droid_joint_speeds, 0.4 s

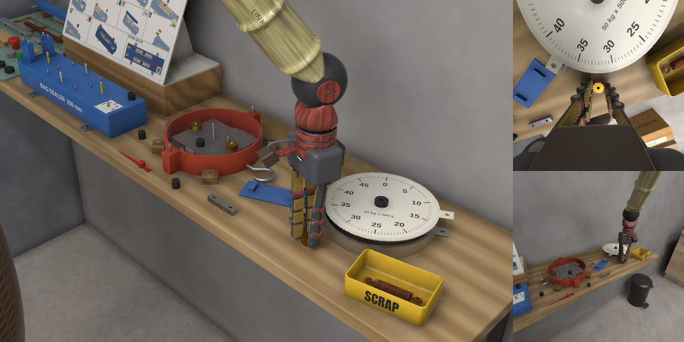R joints 39 37 33 72 0 38 -10, 536 -406 26, -1 1 -100, -49 -87 0, 23. Torso joints 313. Camera -236 -845 723, 68 48 -55, 58 -82 0

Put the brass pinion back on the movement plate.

[0.00, -0.06, -0.01, 0.03, 0.00, 0.04, 0.00, 0.87, 0.000]
